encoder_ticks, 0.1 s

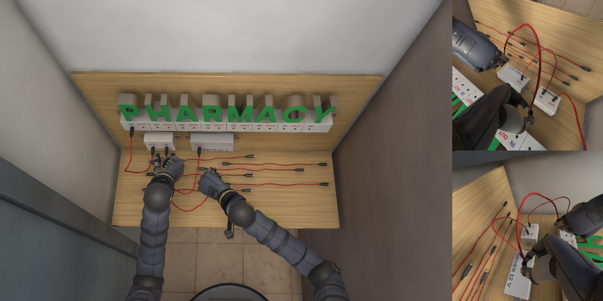R joints 32 10 -52 103 10 -58 -32, 565 67 169, 74 -9 -67, 19 98 7, 0, tips 13 36 125, 16 58 126, 6 45 63, -10 43 56, -22 41 51. L joints 25 4 -8 118 2 -96 -102, 585 232 253, 73 55 -39, -24 75 62, 0, tips 13 -36 124, 16 -58 125, 7 -45 63, -10 -43 56, -22 -42 51. Torso joints 802. Base. Camera 190 21 1287, 39 1 -92, 2 -100 0
2418,2159,1460,3224,2156,1388,1680,0,13,36,125,16,58,126,6,45,63,-10,43,56,-22,41,51,2331,2099,1954,3396,2065,956,891,0,13,-36,124,16,-58,125,7,-45,63,-10,-43,56,-22,-42,51,802,0,0,2048

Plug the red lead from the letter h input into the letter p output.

2426,2152,1459,3213,2162,1406,1675,0,15,46,121,18,48,123,6,45,63,-10,43,56,-21,41,51,2347,2119,1960,3394,2102,935,876,0,16,-46,121,17,-50,122,7,-45,62,-10,-44,55,-22,-41,51,802,0,0,2048
